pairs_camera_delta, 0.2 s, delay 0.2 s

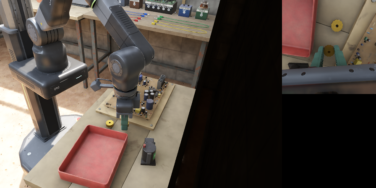R -54 96 700, -6 80 60, -3 -60 80, 25. Camera 1375, 6 -80 -59

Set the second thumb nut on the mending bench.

position x=-1 y=+20 z=+15 rotation rx=-0.2 ry=+3.7 rz=+3.0 grip=+13
